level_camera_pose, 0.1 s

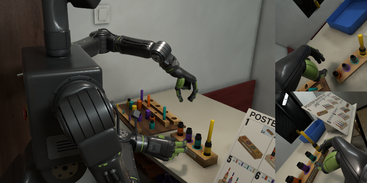R 159 555 939, 67 28 69, 72 -1 -70, 32, tips 15 23 124, 23 70 126, 6 71 125, -10 40 66, -21 39 60. L 201 442 1088, 3 100 -1, -96 3 -28, 24, tips 15 -27 124, 24 -66 125, 6 -67 125, -10 -40 66, -21 -39 60. Base. Camera 1405, 1 36 93, 100 -2 0
R540639485567528569572499430032t500500500i500500500m500500500r500500500l500500500 L550611522503600499404503472024t500500500i500500500m500500500r500500500l500500500 B500500500

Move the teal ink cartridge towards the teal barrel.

L545613534502600499403502476025t500501500i500499500
